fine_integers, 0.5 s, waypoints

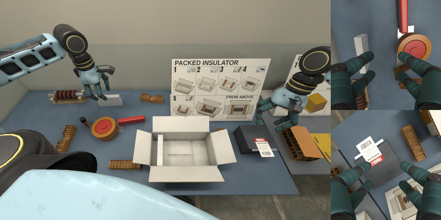R 485 -222 999, -24 0 -97, 14 99 -3, 46, tips 19 -31 131, 19 31 131, -19 31 131, -19 -31 131. L 368 424 999, 0 0 -100, -91 -42 0, 37, tips 18 27 131, 19 -26 131, -19 -27 131, -19 27 131. Base. Head 23 54. Camera 121 30 1404, 54 22 -81, 38 -92 0
48493,-22172,99919,-2047,-28900,253,4562,1856,-3105,13126,1857,3077,13133,-1857,3077,13132,-1857,-3078,13134,36771,42409,99907,-26470,16905,-52,3677,1849,2653,13123,1857,-2644,13124,-1857,-2652,13135,-1857,2655,13118,0,0,0,3945,9460

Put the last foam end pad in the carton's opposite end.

48494,-22197,99917,-2046,-28901,252,4560,1856,-3063,13132,1857,3079,13149,-1857,3080,13149,-1857,-3080,13150,42675,48284,94424,-26489,16766,3,3688,1848,2658,13119,1857,-2549,13121,-1857,-2558,13132,-1857,2560,13115,-8,-11,-2,3945,9460
